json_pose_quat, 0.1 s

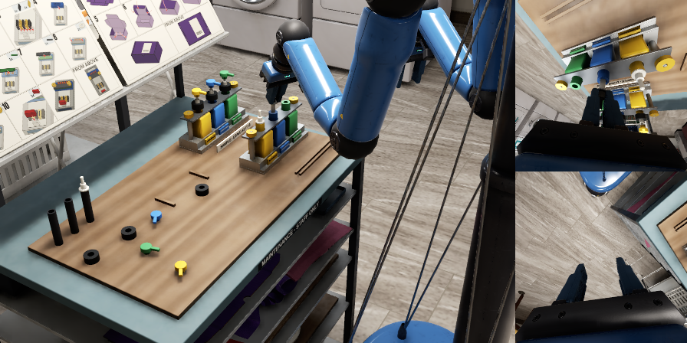R 300 -337 165, 14 -8 -99, 48 88 -1, 53. L 522 -24 178, 40 -18 -90, 41 91 0, 12. Base. Camera -419 1220 941, 53 -66 -54, -79 -61 -3
{"right": {"position": [0.300, -0.337, 0.165], "rotation": [0.076, 0.248, 0.966, -0.022], "gripper": 0.053}, "left": {"position": [0.522, -0.024, 0.178], "rotation": [0.223, 0.206, 0.951, -0.049], "gripper": 0.012}, "base": [0.000, 0.000, 0.000]}

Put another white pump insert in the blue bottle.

{"left": {"position": [0.522, -0.024, 0.158], "gripper": 0.008}}
